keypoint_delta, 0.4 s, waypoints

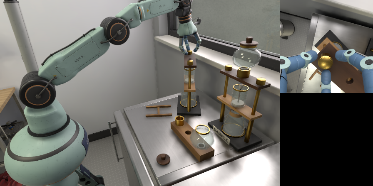R 232 283 932, 18 98 9, 6 8 -100, 36, tips 0 -26 146, 23 13 147, -23 13 147. Base. Camera 589, -5 48 88, 99 11 0

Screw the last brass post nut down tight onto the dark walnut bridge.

R501499500460509475536491526t500500500i500500500m500500499 B500500500
